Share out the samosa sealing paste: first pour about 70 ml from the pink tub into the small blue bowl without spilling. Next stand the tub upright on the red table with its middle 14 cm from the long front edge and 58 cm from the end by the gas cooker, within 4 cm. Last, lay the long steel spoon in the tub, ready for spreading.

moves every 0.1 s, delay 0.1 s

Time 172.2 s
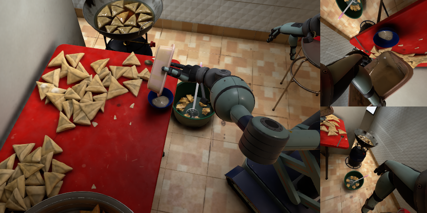C557 R619706447500600499444501583096t515488623i521606624m504606625r487607622e698664477 L505704419404479520504423436096t516513621i521389620m504395626r488394622e566657321

hold
hold
hold
L507451497501500504500e505490498
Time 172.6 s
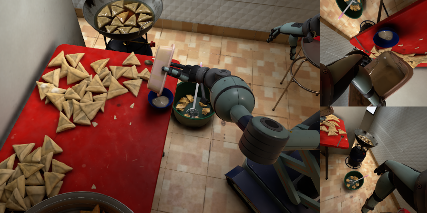C557 R619706447500600499444501583096t515488623i521606624m504606625r487607622e698664477 L505704419404479520504423436096t516513621i521389620m504395626r488394622e566657321

L514404497501500508500e516472491
L519376496501500510500e527453495
L517358496501500512500
L512361497502500512500
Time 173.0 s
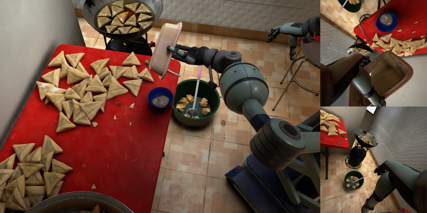C557 R619706447500600499444501583096t515488623i521606624m504606625r487607622e698664477 L509672418407471520510424436096t516513621i521389620m504395626r488394622e573648315

L504467498501499503500
L495592500499499493500e466536515
L486647499499500488500
L487633498500500489500
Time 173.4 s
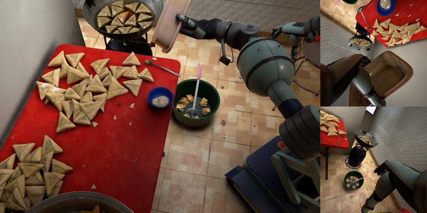C557 R620705447500600499444500583096t515488623i521606624m504606625r487607622e698664477 L512656419408466520514425436096t515513621i521389620m504395626r488394622e577640315

L496600498499500492500
L505518498499500499500
L507433497501501506500
L508383497502501509500e527451498
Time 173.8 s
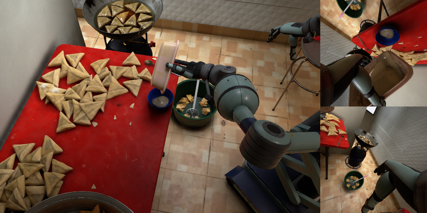C557 R619706447500600499444501583096t515488623i521606624m504606625r487607622e698664477 L508696419405477519506423436096t516513621i521389620m504395626r488394622e567657318

L510358496501500511500e538440503
L511360497501499512500e541442511
L505467498501499503500e507485513
L495591500499500493500e467535515
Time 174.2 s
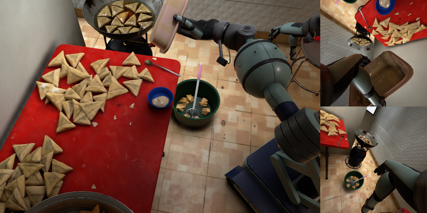C557 R619706447500600499444501583096t515488623i521606624m504606625r487607622e698664477 L512641418410462520517426435096t516513621i521389620m504395626r488394622e582635314

L485646499498500488500i501509503
L487634498499500489500
L496599498500500492500
L505518497500500499500
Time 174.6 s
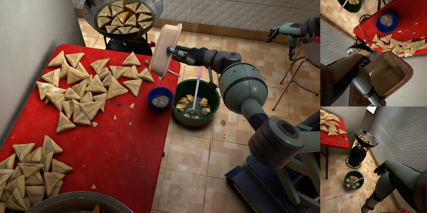C557 R618706447501600499444501583096t515488623i521606624m504606625r487607622e698664477 L507687419405474520507424436096t516513621i521389620m504395626r488394622e569653317

L507433497500500506500
L508382497501501509500e527450499
L511357497501500511500e538441502
L511359496502500512500
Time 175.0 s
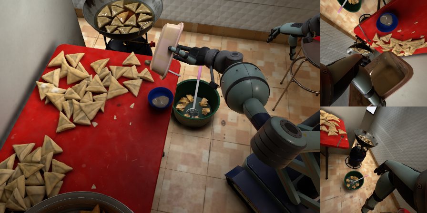C557 R619706447500600499444501583096t515488623i521606624m504606625r487607622e698664477 L509672419407470520510424436096t516513621i521389620m504395626r488394622e573647315

L504467498501500503500
L494593500499499492500
L486648499498499488500
L488632499499500490500e459555522
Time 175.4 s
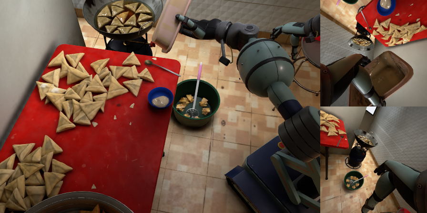C557 R620705447500600499444500583096t515488623i521606624m504606625r487607622e698664477 L512657419408467520513425435096t516513621i521389620m504395626r488394622e577640315

L496600498499501492500e471542524
L504518496500500499500e492508513
L507433497501500505500e513472502
L509382498502500509500
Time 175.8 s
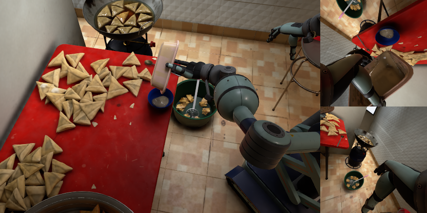C557 R619706447500600499444501583096t515488623i521606624m504606625r487607622e698664477 L508696419405476520506423436096t516513621i521389620m504395626r488394622e567657318

L511357497501500512500
L510360496501500512500
L504467497501500503500e507486512
L494592499499500492500e465537515
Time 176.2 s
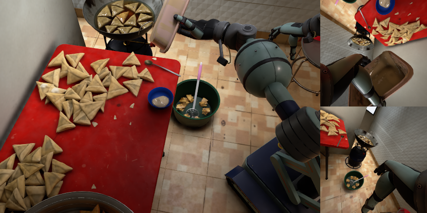C557 R619706447500600499444501583096t515488623i521606624m504606625r487607622e698664477 L512641418410462520517426435096t516513621i521389620m504395626r488394622e583634314

L486647500498499488500e451558519
L488633499499500490500
L497600499500500492500
L504517497500500498500
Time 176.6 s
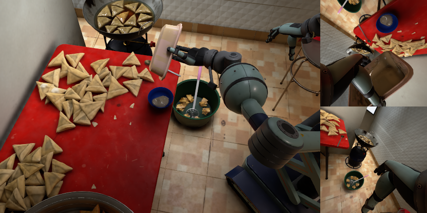C557 R618706447501600499444501583096t515488623i521606624m504606625r487607622e698664477 L507687419405474520508423436096t516513621i521389620m504395626r488394622e569653317

L506433496501500505500
L508383497501501510500
L511357497501500512500e539439503
L511360496501499511500e540443509
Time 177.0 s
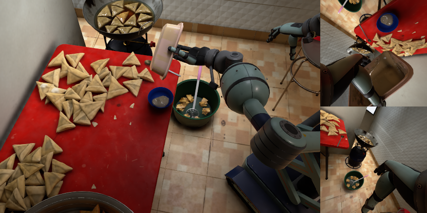C557 R619706447500600499444501583096t515488623i521606624m504606625r487607622e698664477 L509672419407470520510424435096t516513621i521389620m504395626r488394622e573647315

L504466498501500503500
L494592500499500493500
L486647499498500488500
L488633499499500489500
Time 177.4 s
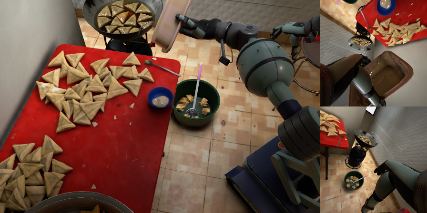C557 R620705447500600499444500583096t515488623i521606624m504606625r487607622e698664477 L512656419408466520514425435096t515513621i521389620m504395626r488394622e577640315

L496600498500500492500
L504517497500500499500e492509513
L507434496500500505500e513474501
L509382497501500509500
